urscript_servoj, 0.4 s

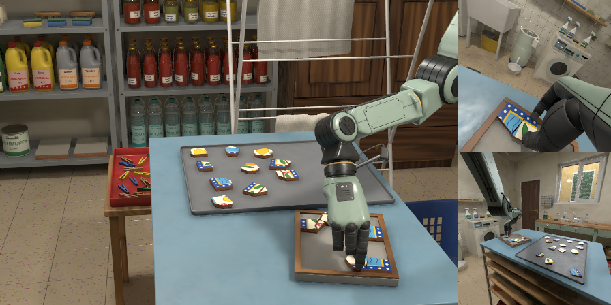R joints -60 29 58 34 -70 -55, 276 592 49, -12 -5 -99, -35 94 -1, 15, tips 19 31 149, 21 76 151, 8 54 76, -14 52 67. Torso joints 798. Base. Camera 53 1732 758, 38 -84 -39, -91 -41 1
servoj([-1.0497, 0.5094, 1.0192, 0.5905, -1.2272, -0.9552])
rq_move(222)
set_thumb([0.019, 0.031, 0.149])
set_index([0.021, 0.076, 0.151])
set_middle([0.008, 0.054, 0.076])
set_ring([-0.014, 0.052, 0.067])
set_torso([0.798])
set_base([0.000, 0.000, 0.0000])

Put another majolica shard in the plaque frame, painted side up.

rq_move(216)
set_thumb([0.019, 0.030, 0.149])
set_index([0.020, 0.082, 0.150])
set_middle([0.008, 0.052, 0.085])
set_ring([-0.014, 0.049, 0.079])
